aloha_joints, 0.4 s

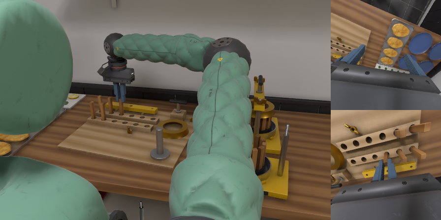R joints 103 8 -105 65 -73 83 -115, 934 100 94, 0 0 -100, 19 98 0, 11. L joints 117 61 -92 105 109 -107 47, 697 377 316, 0 0 -100, 0 100 0, 110. Torso joints 550. Camera -158 -247 582, 89 14 -43, 15 -99 -2
[2.043, 1.058, -1.603, 1.836, 1.894, -1.868, 0.821, 1.00, 1.801, 0.145, -1.834, 1.127, -1.270, 1.455, -2.010, 0.10, 0.550]

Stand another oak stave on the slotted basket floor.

[2.043, 1.058, -1.603, 1.837, 1.895, -1.868, 0.822, 1.00, 1.833, 0.164, -1.818, 1.147, -1.255, 1.488, -1.982, 0.00, 0.550]
